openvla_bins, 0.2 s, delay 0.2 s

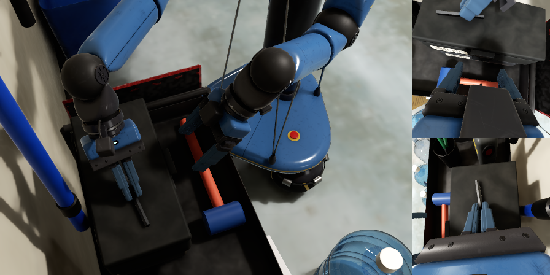R -137 96 795, 26 87 42, -89 38 -24, 9. L -24 19 846, -61 59 54, -32 -80 51, 78. Camera 1685, 0 -53 -85

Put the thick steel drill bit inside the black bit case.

129 118 117 128 128 128 0 128 128 128 128 128 128 212
